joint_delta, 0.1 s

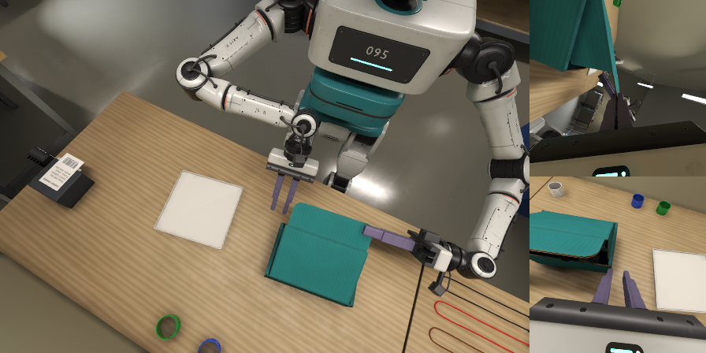R joints 73 34 -91 125 37 -89 89, 473 -90 112, 59 3 -81, 5 -100 0, 24. L joints 28 48 -35 82 145 -72 28, 472 141 189, 5 -100 -1, 53 2 85, 2. Torso joints 362. Base. Camera 708 -65 809, -40 -13 -91, -37 93 3

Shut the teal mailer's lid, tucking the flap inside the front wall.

R492406508426511481507500 L548494494483502494629501
